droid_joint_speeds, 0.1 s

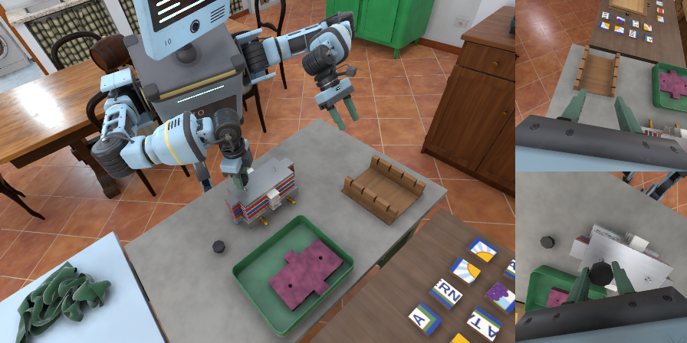R joints 124 11 -85 87 95 -97 -156, 501 1 169, 1 0 -100, -79 62 0, 39. L joints 151 76 -109 130 67 -79 -111, 499 376 227, 63 16 -76, 25 -97 0, 52. Torso joints 392. Base. Camera 1068 -92 810, -66 17 -73, 39 91 -14

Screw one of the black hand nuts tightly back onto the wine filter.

[-0.08, 0.01, -0.04, 0.06, -0.07, 0.06, 0.04, 0.67, 0.00, 0.01, 0.00, 0.00, 0.00, 0.00, 0.00, 0.53, 0.000, 0.000, 0.000, 0.00]
